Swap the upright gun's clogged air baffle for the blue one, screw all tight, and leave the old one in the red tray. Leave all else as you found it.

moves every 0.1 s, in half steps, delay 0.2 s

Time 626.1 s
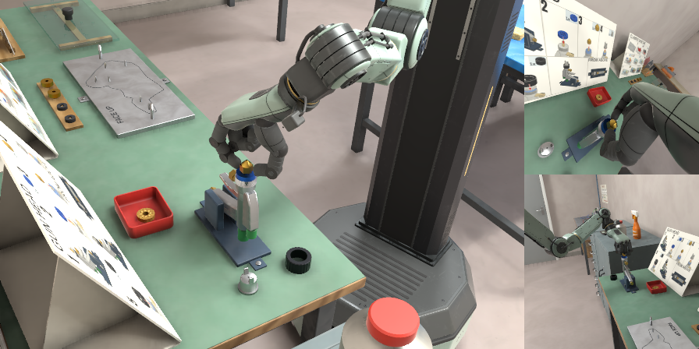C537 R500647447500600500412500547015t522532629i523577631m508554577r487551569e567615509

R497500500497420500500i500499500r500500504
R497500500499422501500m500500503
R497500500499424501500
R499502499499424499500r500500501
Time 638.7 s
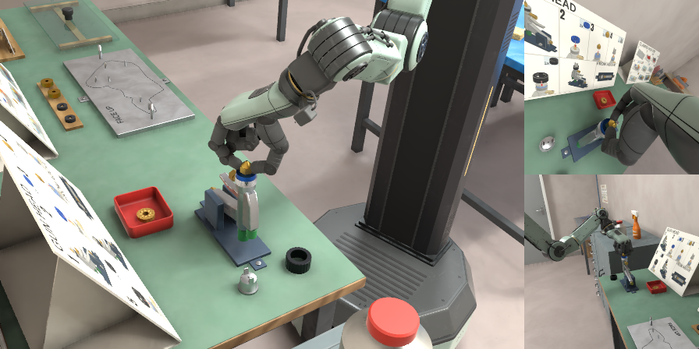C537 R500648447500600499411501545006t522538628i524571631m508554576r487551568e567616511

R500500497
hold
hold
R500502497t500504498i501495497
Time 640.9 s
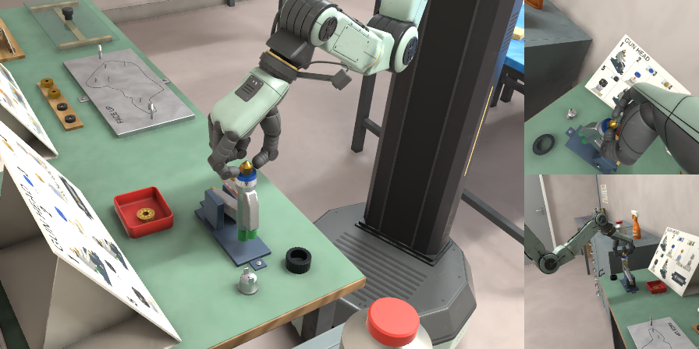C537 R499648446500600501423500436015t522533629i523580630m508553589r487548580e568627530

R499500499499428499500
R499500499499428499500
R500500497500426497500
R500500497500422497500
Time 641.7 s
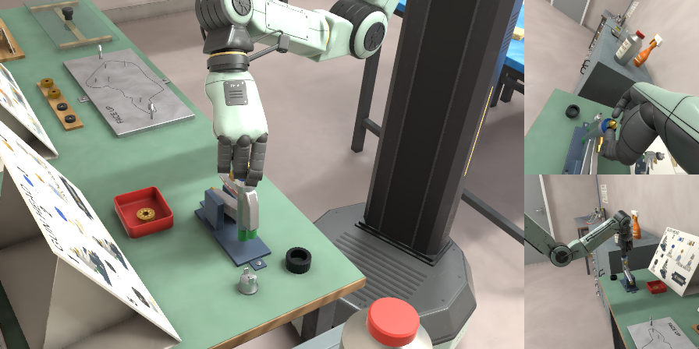C537 R499648445499600500528501404015t522533629i523580630m508553589r487548580e549617526

R501498499501438499500
R501496501501458499500
hold
hold
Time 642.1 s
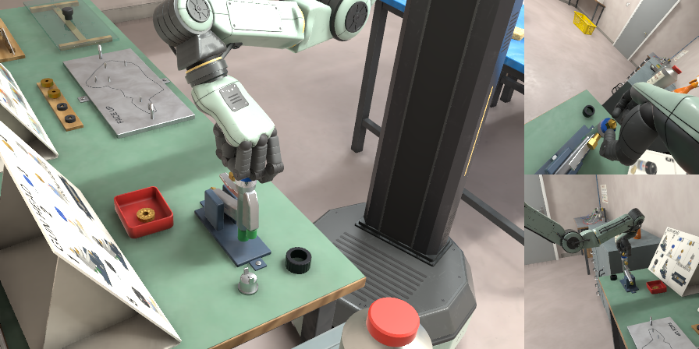C537 R499648445499600500575500434015t522533629i523580630m508553589r487548580e538604516

R500500500500500500500
hold
hold
Rt500503500i500497501
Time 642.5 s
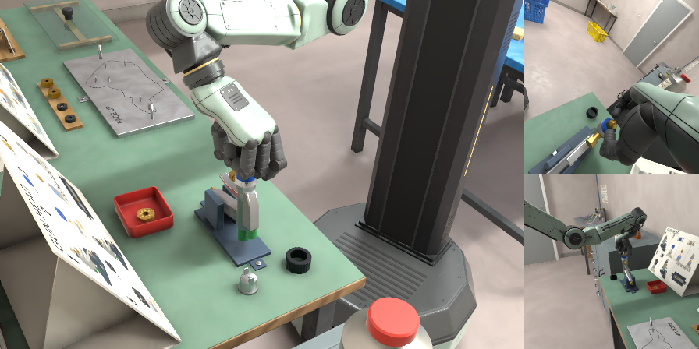C537 R500648445500600500580500440015t522533629i523580630m508553589r487548580e537601515

Rt500505500i501495501
R500498500500502500500i501495500
Ri501494500
Rt500497500i500495500
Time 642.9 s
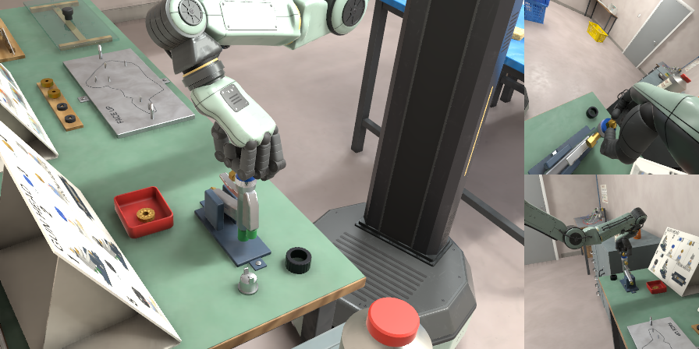C537 R500648445500600500580500440009t522536629i524576631m508553589r487548580e537601515

Ri500495500
Rt500500499i500498499
Rt501505498i501496497m500500497r500501497
Rt501509497i502493496m500499496r500500496
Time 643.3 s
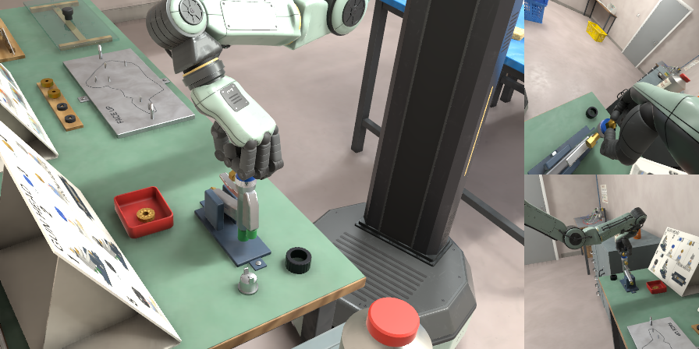C537 R500648445500600500580500439009t522534629i524571631m508553589r487548580e537601515

Rt500505498i501495497m500500496
R500500500500502500500t500505498i501494497m500500496r500500497
R501500501500506500500m500500496r500500497
R499500501500518500500m500500496r500500497
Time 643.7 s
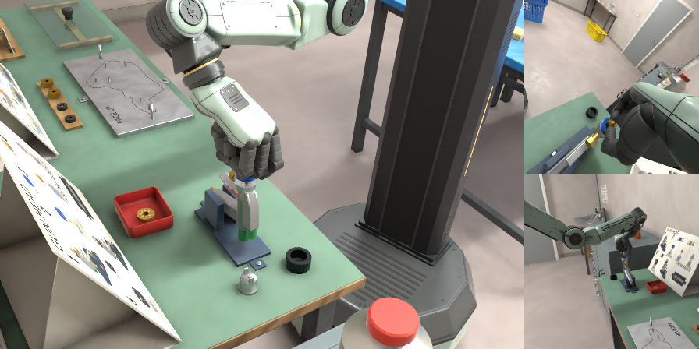C537 R500648445500600500580500439006t522537628i524571630m508553585r487548576e537601515

R499500501500536500500m500500496r500501497
R499500501500558500500t501505498i501493497m500500496r500501497
R499500501500574500500t500507497i501492496m500500497r500501497
R500500503500560500500t500508497i501491496m500501497r500501497
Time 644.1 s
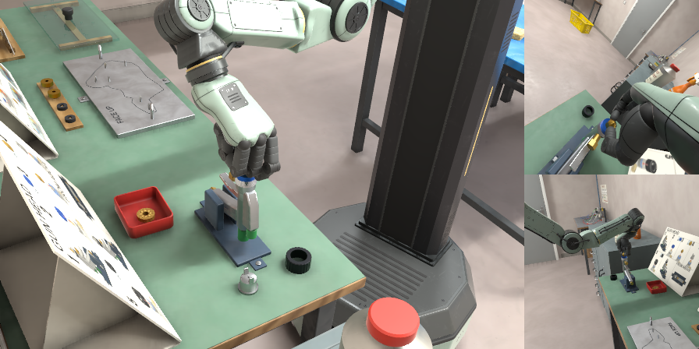C537 R499648445500600500565500424006t522537628i524571631m508553580r487549572e539605518

R500500503500538500500
R500500500500528500500i502491495r500501498
R500500500501526501500r500502499
R501500501501526501500t501506498i501492496
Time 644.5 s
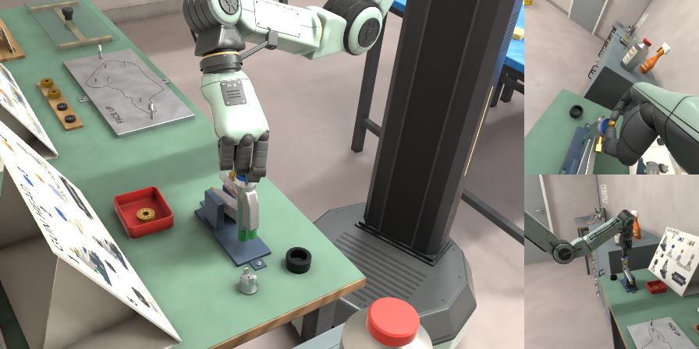C537 R499648445501600500529500404006t522538628i524571631m508554576r487550568e547615525

R501500501500528500500t501503499i501495498
R499500501500528500500
R501500501500526500500t501504498i501495497
R501500501500524500500i501494497
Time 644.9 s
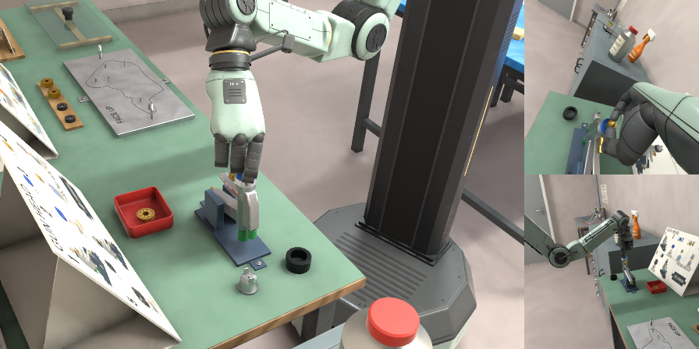C537 R499648445501600500508500400006t522537629i524571631m508554576r487552568e552619528

R501500501501524501500t501505498
R501500501501526501500t501506498i501493496
R501500501500526500500t501507497i502492495
R501500501500524500500t501508497i502491495
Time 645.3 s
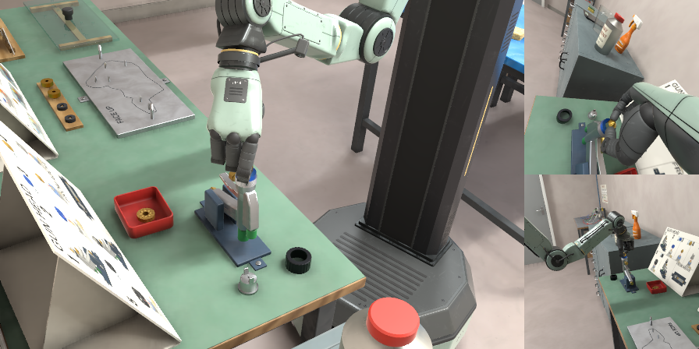C537 R499648446500600500489500401006t522537628i524571631m508554576r487552568e556622529

R501500501500530500500
R501500501501548501500
R501500501501564501500
R504500502501572501500
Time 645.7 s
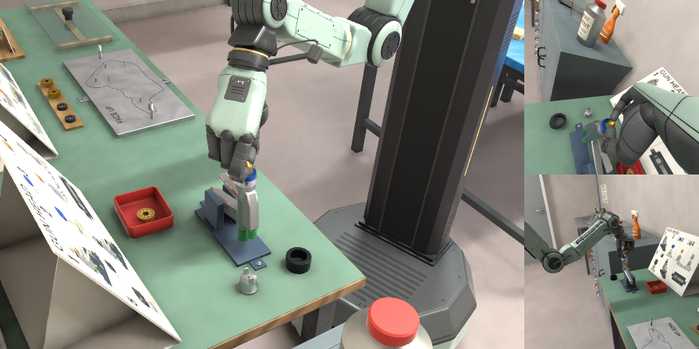C537 R499648446501600500465500406006t522537628i525571631m508554576r487552568e560624531

R504500502501572501500
R503500500500572500500
R503500500500574500500
R503500500501574501500
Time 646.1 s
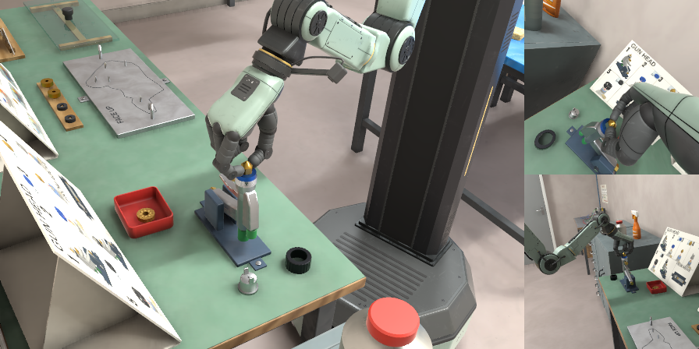C537 R499648447501600500422500438006t522537628i525571631m508554576r487552568e567627530

R504500499503576500500
R504500499503578500500
R504500499503580500500
R503500497503582500500
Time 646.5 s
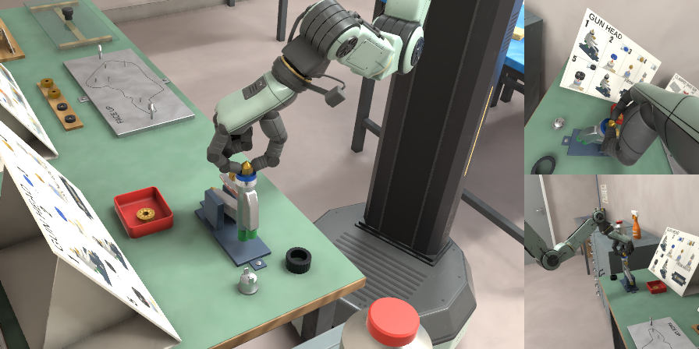C537 R499648447501600499400501491006t522537628i525571631m508554576r487552568e570625524

R503500497503578500500
R503500497501566499500
R502500496501550499500
R500498497501524499500
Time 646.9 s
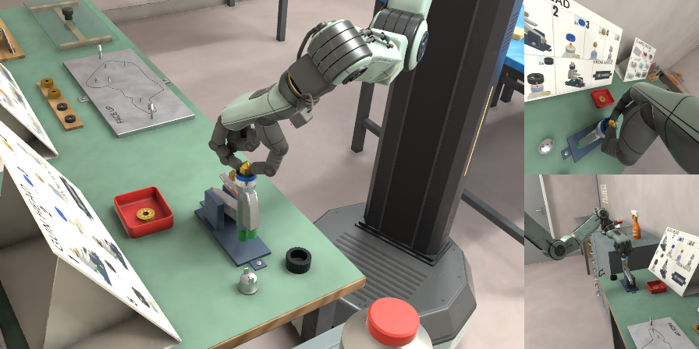C537 R500648447499600499413500549006t522537628i525571631m508554576r487552568e568617511

R500498497501506499500
hold
hold
Rt501505498i501494497
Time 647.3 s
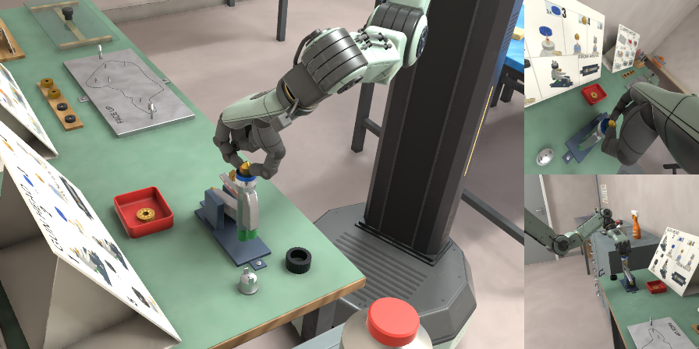C537 R500648447499600499422500563006t522538628i525571631m508554576r487552568e565612506

R500500497t500501500i500499500
R500500497501498499500t500499500i500501500
hold
Rt500499500i500501500
R500500500500494500500t500498500i500501500
R500500500500476500500t500495500i499504500
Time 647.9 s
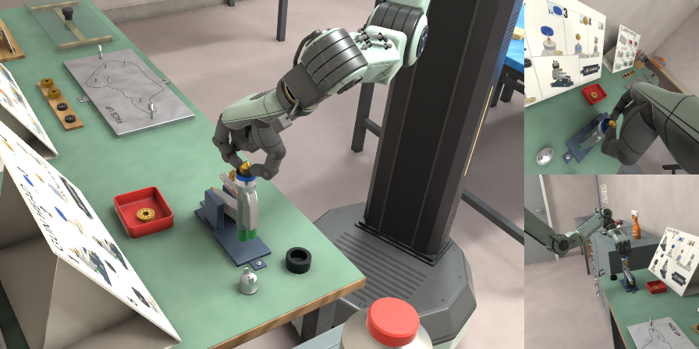C537 R500648447500600500422500562008t522536628i524573631m508554576r487552568e565612505

R500500500500456500500t501495500i499507499m500499505r500498505
R497500500499438499500t500498500m500500507r500499506
R497500500499424499500t500501500m500500507r500499506
R497500500499420501500t500502500m499500507r500499506
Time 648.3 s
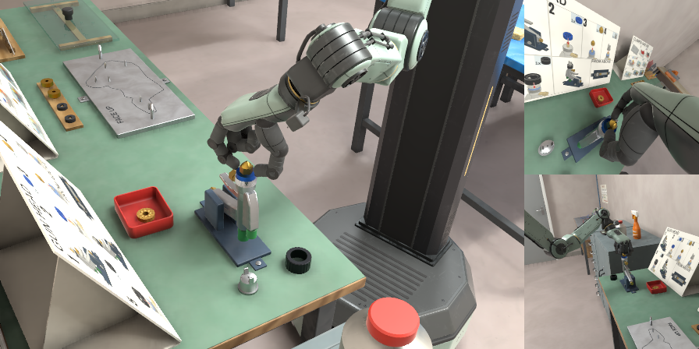C537 R500648447500600500409500542015t522531628i524578631m508553579r487551571e567615509

R499500501499420501500m499499506r500498505
R499500501500420500500r500498504
R497500500499422499500m500500502
R496500498497426500500
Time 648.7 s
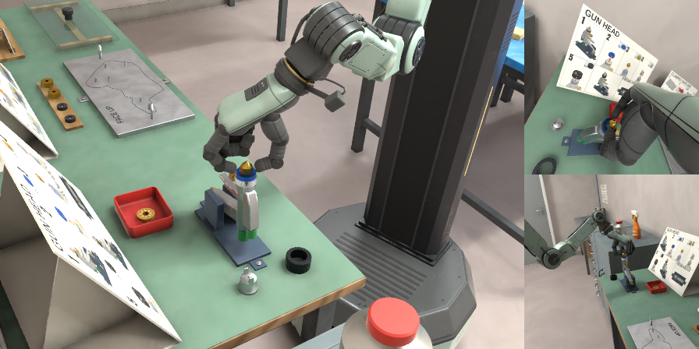C537 R499648447500600501402500481014t522533629i523580630m508552588r487549578e570624522

R497500497497428500500
R499502499499428499500
R499500499499428499500
R499500499499428499500
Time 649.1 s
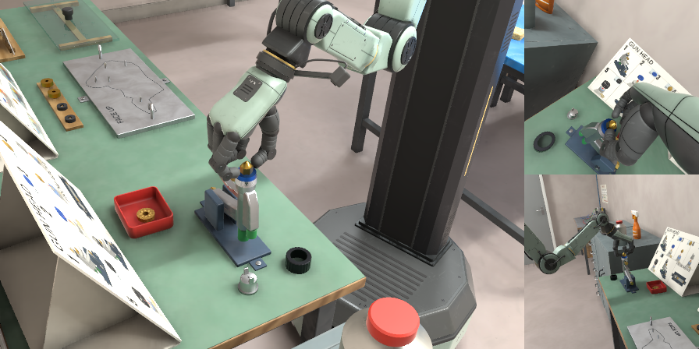C537 R499648446500600501428501431014t522533629i523580630m508552589r487548579e568627530

R499500499499428499500
R500500497499426499500
R500500497500424497500
R500500497500422497500
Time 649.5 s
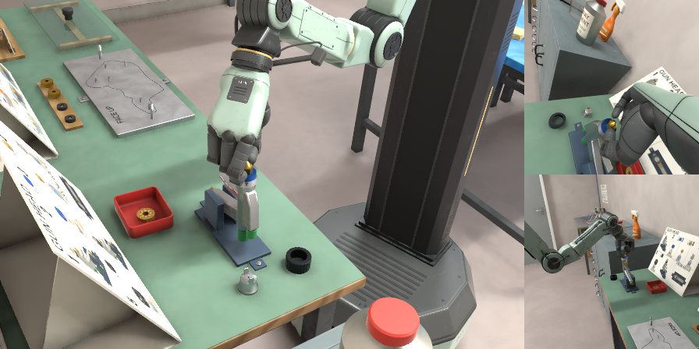C537 R499648446499600501475500403014t522533629i523580630m508552589r487548579e561624531

R501498499500420497500
R501498499500418497500
R500498500500418497500
R500498500500424497500
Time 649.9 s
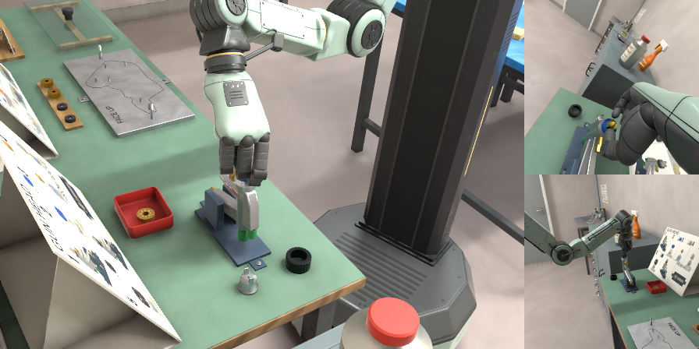C537 R499648445499600500535501406014t522533629i523580630m508552589r487548579e549617526

R501498499500438497500
R503498500501460499500
R501498501501482499500
R501498501
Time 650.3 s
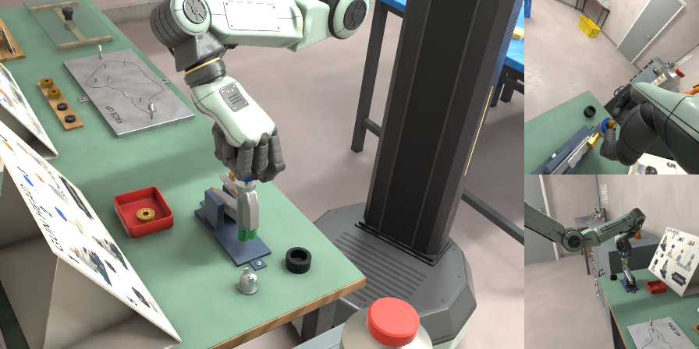C537 R499648445500600499577500437014t522533629i523580630m508552589r487548579e538604516

hold
hold
Rt500503500i500497500
Rt500504500i500495500
R500500500501502501500t500504500i500495500
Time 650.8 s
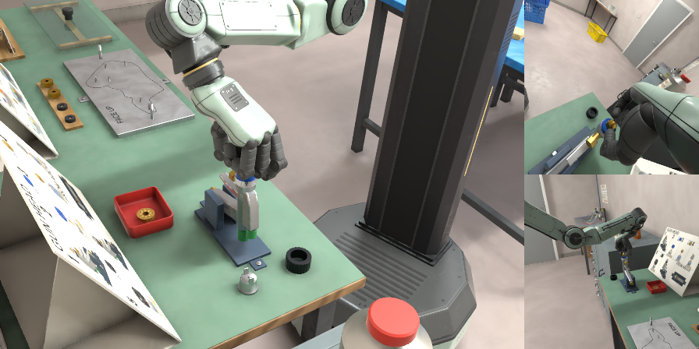C537 R500648445500600500580500440014t522533629i523580630m508552589r487548579e537601515

Ri500495500
Rt500497500i500495500
Ri500495500
R500500500500502500500i500498500
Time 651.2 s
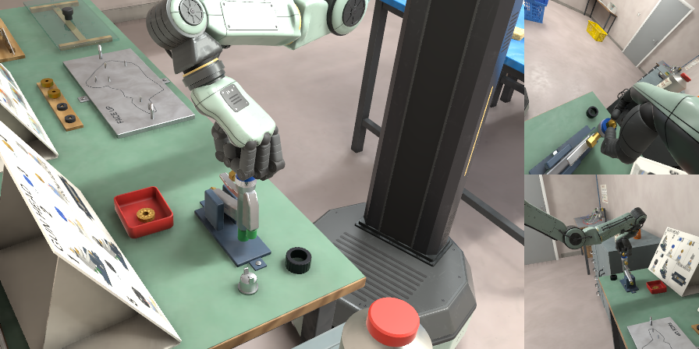C537 R500648445500600501580501439008t522537629i524575631m508552589r487548579e537601515

R500500500500506500500t501506498i501495497m500500499r500500499
R499500501500520500500t501514495i502489494m500500496r500500497
R499500501500538500500t502518492i503484490r500500496
R499500501500558500500t502514494i503486492m500500496r500500496
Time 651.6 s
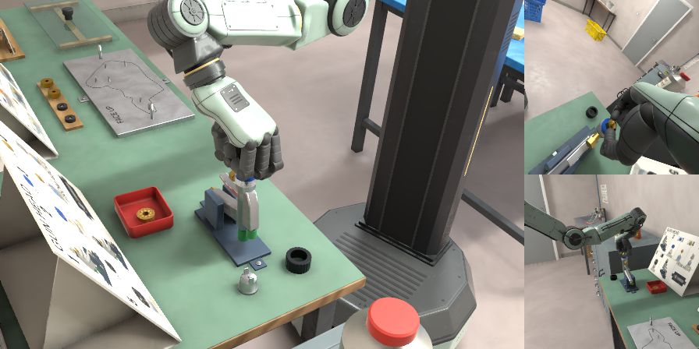C537 R500648445500600501578501438008t522535628i524571631m508552589r487548579e537602515

R497500503499574501500t501515493i503484491m500500496r500500497
R500500503499580501500m500500496r500500497
R500500503500582500500t501516493i504482490m500500496r500501497
R500500503500580500500m500500496r500501497
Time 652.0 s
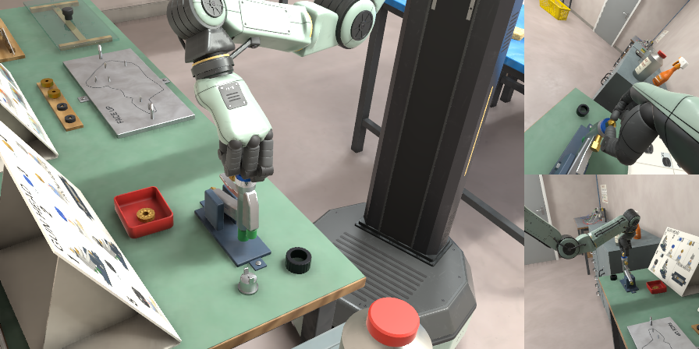C537 R499648445500600501546501411004t523538628i524571630m508553583r487548574e545612523

R501500501500578500500m500500497r500501497
R501500501500576500500m500501497r500501497
R503500503501572501500
R504500502501572501500i504482489m500501498r500501498
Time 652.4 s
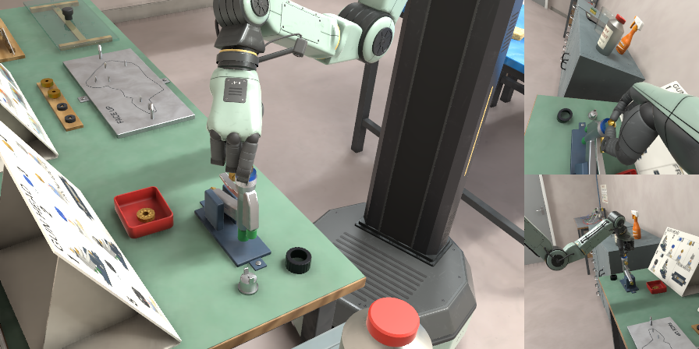C537 R499648446501600500486500401004t523538628i524571631m508553578r487549570e557622530

R503500500501566501500
R503500500501556501500
R503500500501546501500
R503500500501540501500
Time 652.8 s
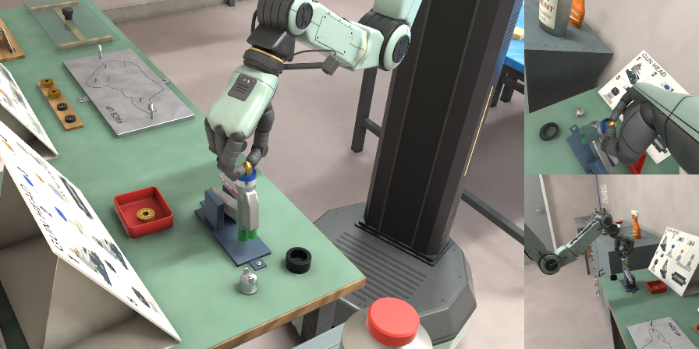C537 R499648446501600500437500423005t523538628i524571631m508554576r487551567e566626531

R501500499501538499500
R503500497501538499500
R503500497503538500500
R503500497503538500500
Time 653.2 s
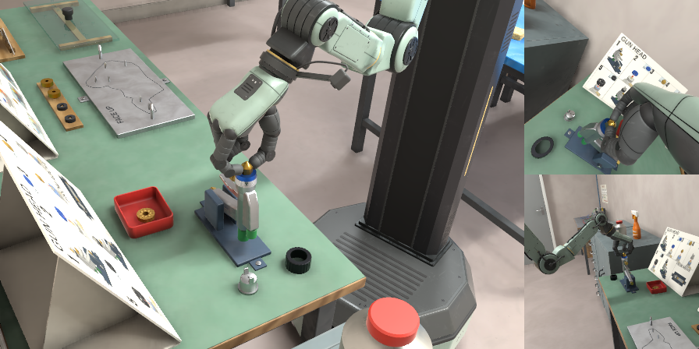C537 R499648447500600499415500448005t523538628i524571631m508554576r487551567e569627529

R503500497500538500500
R503500497500538500500
R503500497501538499500
R503500497503538500500
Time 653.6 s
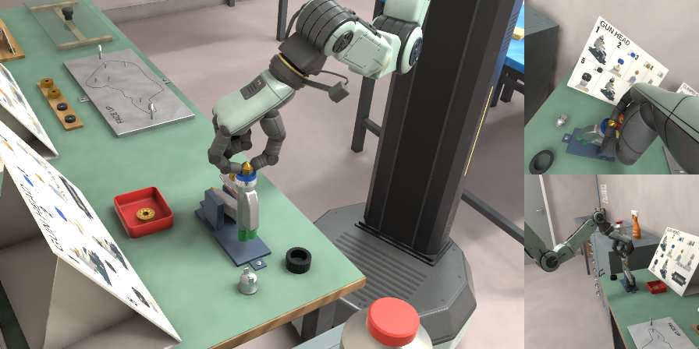C537 R499648447500600499403500475005t523538628i524571631m508554576r487551567e570625525

R503500497503538500500
R503500497501538499500
R501500499501538499500
R501500499501540499500
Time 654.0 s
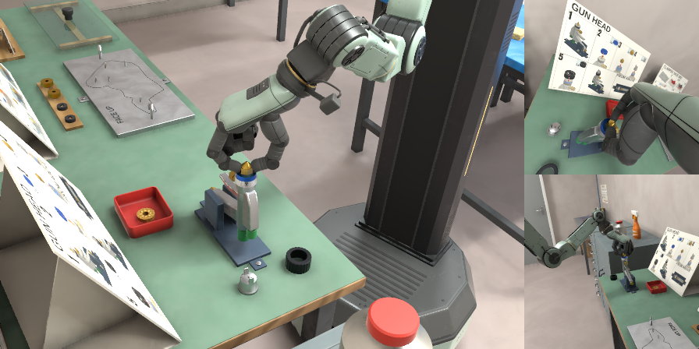C537 R499648447500600499400500504005t522538628i524571631m508554576r487551567e570623520

R501500499501540499500
R501500499501538499500
R503500500501532499500
hold
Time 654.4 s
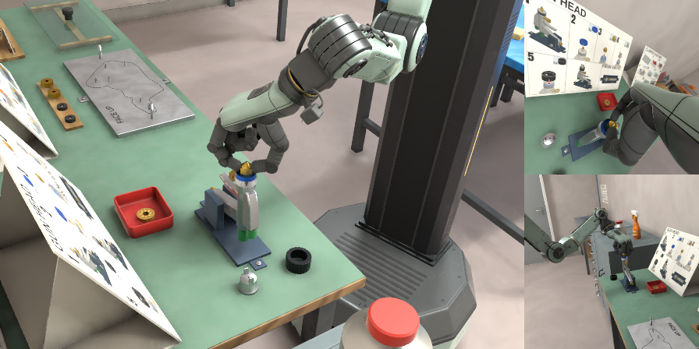C537 R499648447500600499406500533006t520538628i524571632m508554576r487551567e568618513

hold
Rt505514494i503485491r500501500
Rt502505498i501494497
Rt500499500i500501500r500499500
Rr500499500
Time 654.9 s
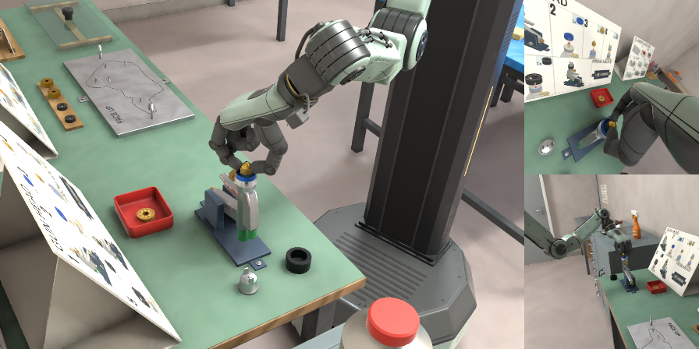C537 R500648447500600499411501546006t518538629i524571632m508554576r487551567e567616510

Rt500499500i500501500
Rt500499500i500501500
Rt500497500i499503500
R500498500t501493500i499508499m500499503r500499503
R500488500500498500500t503493501i499510499m500498508r500499506
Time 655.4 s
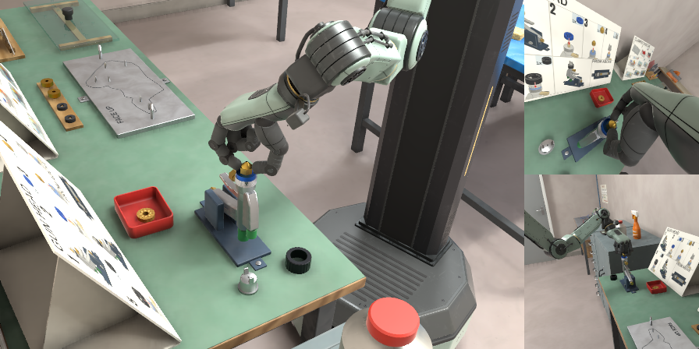C537 R500648447501600500411501546008t518536629i524573632m508554576r487550567e567616510

R501472499500494500500t503497500i499505499m500498509r500498509
R502456496500490500500t503501500m500500507r500499507
R500450492500490500500i500499500m500501506r500500505
R501460483500492500500r500500503
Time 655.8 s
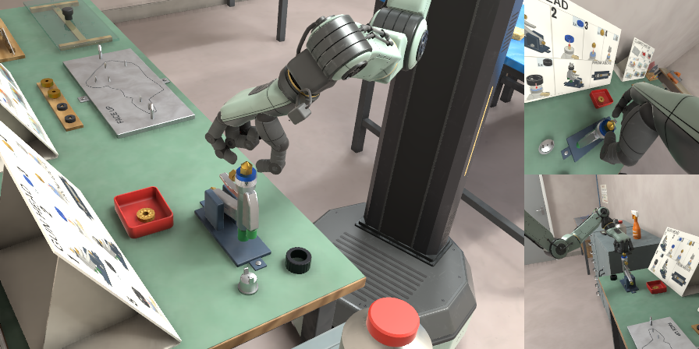C537 R500645447501600500410501544019t520529629i523582631m508552583r487549574e567615509

R502476479t500501500
R502490487m500500501r500500501
hold
hold
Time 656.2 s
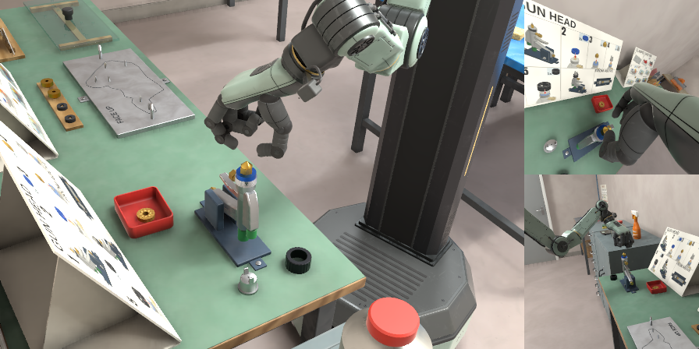C537 R500636444501600500408501539017t522531629i523582631m508553589r487548579e566613506

hold
R499500499t500499501i500501502m500500501
Rt501493510i500510512m499501514
Rt501478519i501526519m498512538
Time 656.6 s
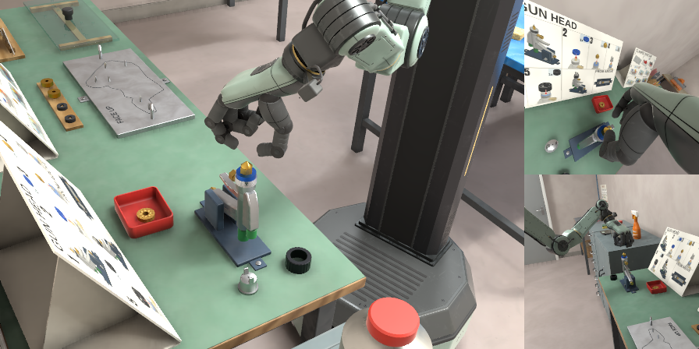C537 R500636443501600500408501539017t522531629i523581631m508552589r487548579e566612506

Rt501465517i505536514m499546554
Rt498466507i507526505m501562542
Rt497480500i506511500m502550518
Rt497491498i504506499m502529502
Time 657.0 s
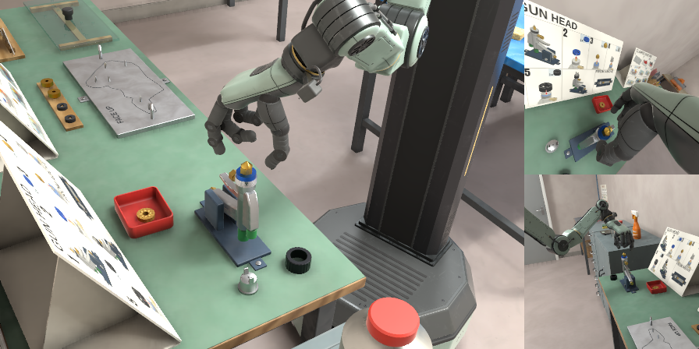C537 R500636443501600500408501539062t523508648i524610650m506568632r487548579e566612506

Rm501514499
hold
Rm500503500
hold
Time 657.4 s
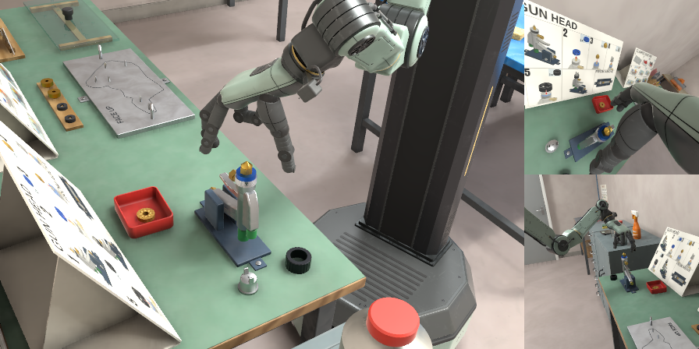C537 R500636443501600500408501539115t520488648i531625649m508623650r487548579e566612506

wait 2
R500500500496498504500t500507501i500496501m500498500
R503500500491496508500t500510501i500493501m500494500
R504500499490494509500t500512501i500490500m500491500
R503500497487492512500t500511500i500490499m500490500
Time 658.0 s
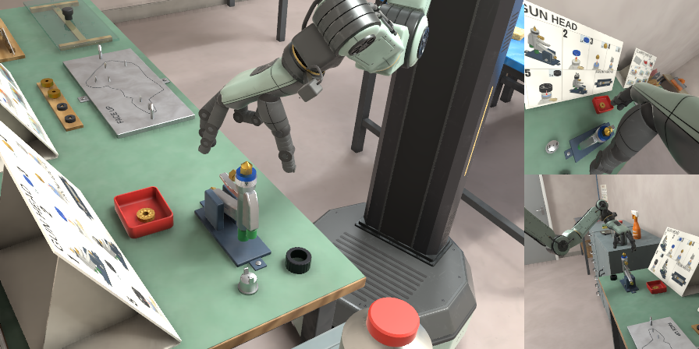C537 R500636443499600498408500538115t520489648i531624650m508625650r487548579e566613506

R502500493481490515500t500511500i500491500m500490500
R503502489478488517500t500510500i500491500m500490500
R506502483478486520500t500510500i500490500m500490500
R508504476478484523500t500511500i500489500m500489500
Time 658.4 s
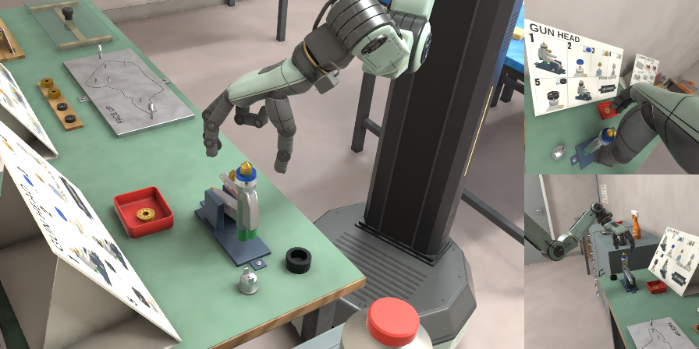C537 R500636441491599487406495533088t520505648i531611650m508613650r487548579e570618512

R507506469478484523500t500511500i500489500m500489500
R507512464478484523500t500510500i500490500m500489500
R508532458481482523500i500495500m500490500
R508552455485478522500t500501500i500495500m500495500
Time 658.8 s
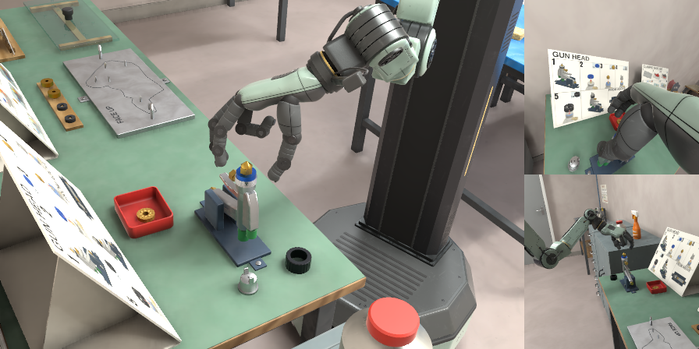C537 R501636435477593470404484523061t520518649i531597650m508599650r487548579e576625521

R506572462495476518500t500501500i500496500m500495500
R504590469504476513500t500505499m500497499r500500499
R501592477514476503500t500499500i500499500m500499500r500500501
R498582486521478497500t500501500i500499500m500499500r500500501
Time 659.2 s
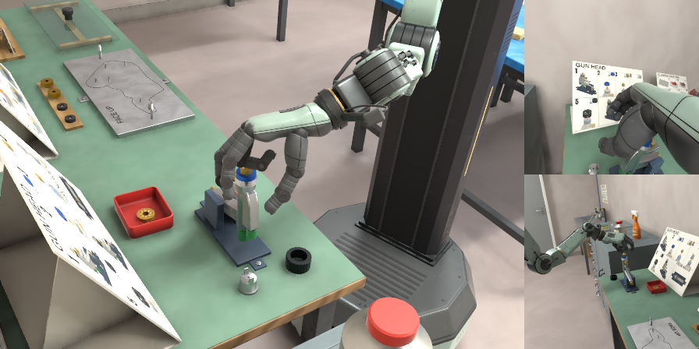C537 R502646426469585457405470510047t520523649i531589650m508590650r487548579e581629528

R498562491526480493500t501511498i499493499m500494499r500500498
R497548494529482490500t500500501i500499500m500500501r499500500
R496536496529484487500t499497501m500502501r500500501
R496526496529484484500t499494501i500504501r500500501
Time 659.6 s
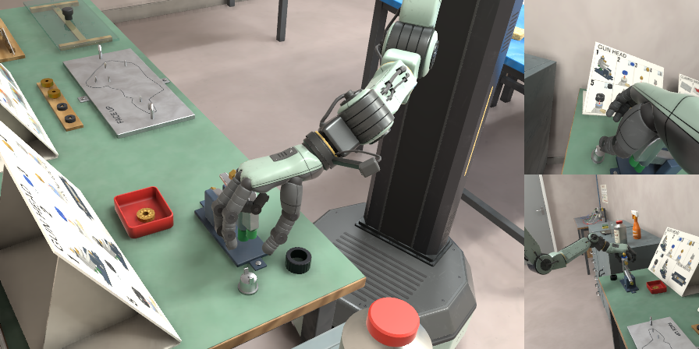C537 R502664422477591466405471489039t520528648i531586650m508586649r487549579e579628527

R496520496528486486500
R496514496525488486500
R497508497520490487500
R497504497516492491500
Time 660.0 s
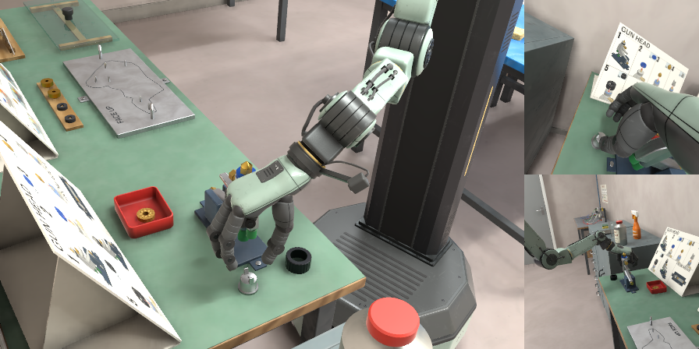C537 R502671422490598484405486473044t519525649i530588650m508588650r486548580e574624520

R499502499513494494500
R500500500510494493500
R500500500506496495500
hold
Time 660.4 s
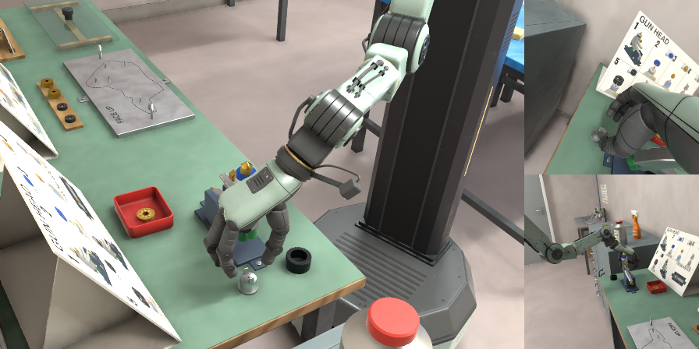C537 R502673422498600497406497466044t519525649i530588650m508588650r486548580e570619514

hold
R501510499
R501524499
R500538500
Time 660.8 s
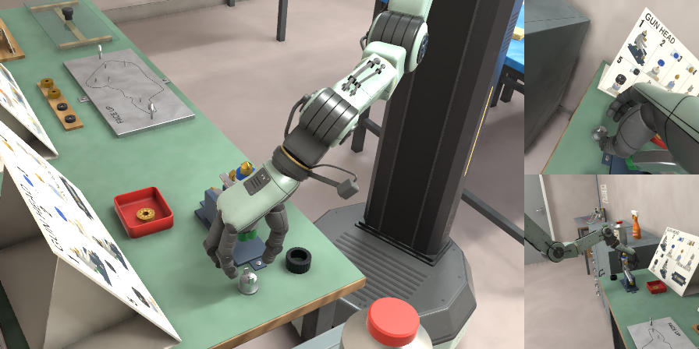C537 R502673422501600500407501464044t519525649i530588650m508588650r486548580e569618513

R500542500
R501534501
R501522501
R501512501
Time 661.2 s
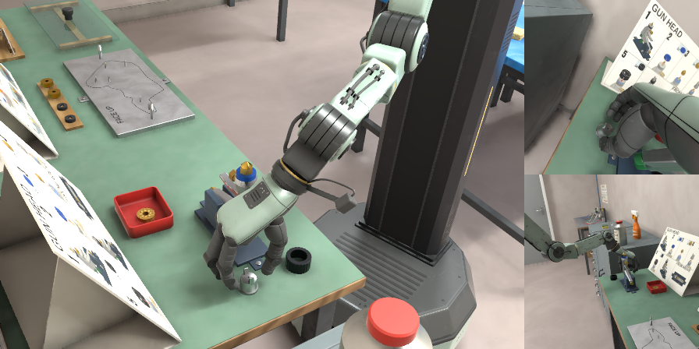C537 R502681422501600500407501464044t519525649i530588650m508588650r486548580e569618513

hold
hold
Rt500503500i500497500m500498500
Rt500506500i500494500m500494500
Ri500494500
